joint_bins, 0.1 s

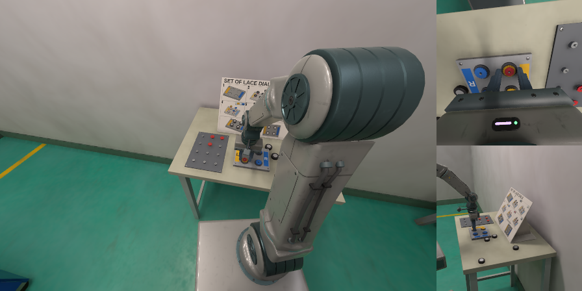R joints -7 8 -6 130 1 42 13, 412 4 34, 0 0 -100, 23 97 0, 34. Torso joints 422. Base. Camera 2 147 582, 67 -3 -74, -4 -100 0

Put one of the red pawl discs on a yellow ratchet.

128 127 128 127 128 129 129 79 128 128 128 128
